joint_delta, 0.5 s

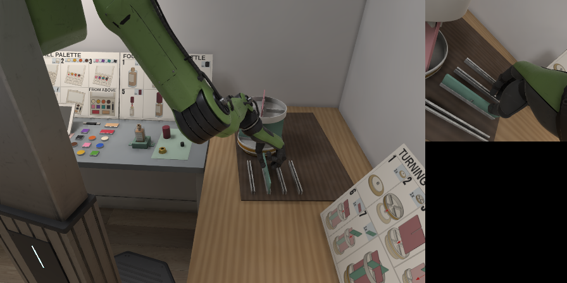R joints -20 40 93 -72 84, 292 -503 86, -13 -4 -99, 30 -95 0, 16, tips 15 31 125, 24 62 126, 6 63 126, -10 40 66. Torso joints 901. Base. Camera -473 -568 670, 79 26 -55, 31 -95 0

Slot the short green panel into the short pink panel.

R500504503497501501t500500500i500500500m500500500r500500500 T487
